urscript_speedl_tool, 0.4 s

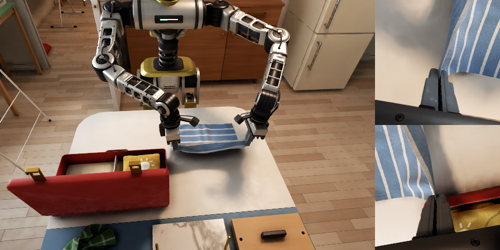R -22 717 643, 12 99 2, 11 0 -99, 2. L 260 718 675, -12 99 -1, -10 0 99, 2. Base. Camera 841, 2 68 73, 100 -3 0

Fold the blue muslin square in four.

speedl(in_tool([-0.005, 0.028, 0.021, 0.00, 0.00, 0.00]), a=5) # right
rq_move(254) # right
speedl(in_tool([-0.003, -0.028, 0.019, 0.00, 0.00, 0.00]), a=5) # left
rq_move(248) # left
set_base([0.000, 0.000, 0.000])
